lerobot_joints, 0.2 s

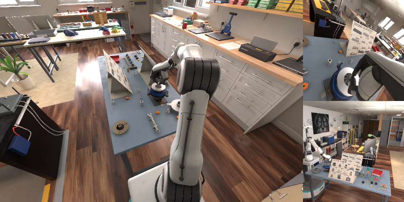R joints 30 26 82 18 74 -103, 664 -196 156, -2 0 -100, 79 61 -1, 0, tips 24 51 154, 26 79 156, 9 62 97, -14 58 87, -30 57 79. Torso joints 460. Base. Head -22 45. Camera 17 124 689, 66 -27 -71, -37 -93 0
{"j1.pos": 29.8, "j2.pos": 26.0, "j3.pos": 82.2, "j4.pos": 17.8, "j5.pos": 73.7, "j6.pos": -103.3, "grip.pos": 0, "thumb_x.pos": 24.1, "thumb_y.pos": 51.2, "thumb_z.pos": 154.3, "index_x.pos": 25.9, "index_y.pos": 79.4, "index_z.pos": 156.3, "middle_x.pos": 9.5, "middle_y.pos": 62.5, "middle_z.pos": 97.4, "ring_x.pos": -14.1, "ring_y.pos": 57.8, "ring_z.pos": 86.9, "little_x.pos": -30.4, "little_y.pos": 57.0, "little_z.pos": 78.6, "t1.pos": 459.8, "forward.pos": 0.0, "left.pos": 0.0, "turn_left.pos": 0.0, "pan.pos": -22.0, "tilt.pos": 44.8}

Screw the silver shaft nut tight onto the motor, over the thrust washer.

{"j1.pos": 28.4, "j2.pos": 18.6, "j3.pos": 93.1, "j4.pos": 22.4, "j5.pos": 55.2, "j6.pos": -83.1, "grip.pos": 0, "thumb_x.pos": 24.4, "thumb_y.pos": 54.3, "thumb_z.pos": 153.0, "index_x.pos": 26.0, "index_y.pos": 76.0, "index_z.pos": 154.6, "middle_x.pos": 9.4, "middle_y.pos": 62.4, "middle_z.pos": 97.3, "ring_x.pos": -14.2, "ring_y.pos": 58.0, "ring_z.pos": 86.5, "little_x.pos": -29.9, "little_y.pos": 57.0, "little_z.pos": 78.6, "t1.pos": 459.6, "forward.pos": -0.1, "left.pos": -0.1, "turn_left.pos": 0.0, "pan.pos": -22.0, "tilt.pos": 44.8}
